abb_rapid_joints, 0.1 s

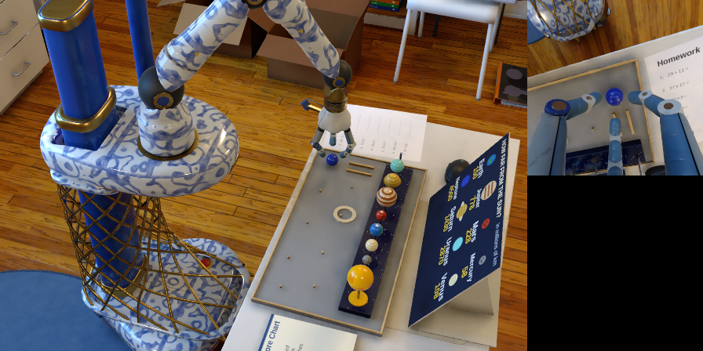R joints -29 36 -4 111 5 32 -22, 474 189 67, 0 1 -100, 73 68 0, 45, tips 0 -30 147, 27 15 147, -26 15 146. Torso joints 518. Camera 782 -1259 1378, -24 68 -69, 95 31 -3
MoveAbsJ [-28.9,36.4,-4.2,110.9,4.8,31.8,-21.6], vmax, fine, tool0;
g_MoveTo 44.6;
Set_thumb [0.0,-30.3,146.9];
Set_index [26.6,14.7,147.1];
Set_middle [-26.1,15.3,146.3];
Set_torso [518.2];

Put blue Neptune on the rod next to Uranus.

MoveAbsJ [-28.7,36.9,-4.1,110.7,4.9,31.4,-21.8], vmax, fine, tool0;
g_MoveTo 44.7;
Set_thumb [0.0,-30.0,146.9];
Set_index [26.7,14.8,147.0];
Set_middle [-25.9,15.3,146.2];
